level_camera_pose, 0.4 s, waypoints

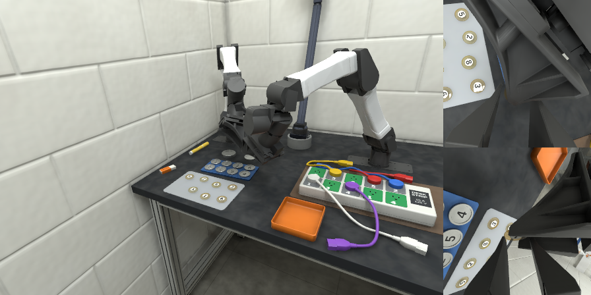R 59 335 742, -9 67 -74, 37 -66 -65, 31. L 63 333 733, -31 84 45, 81 -2 59, 41. Camera 455, -3 40 91, 100 7 0
R515584435491567426537434435031 L516583433469584545581498559041

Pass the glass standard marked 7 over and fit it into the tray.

R515584435491567426537434435030 L516583433469584545581498559035
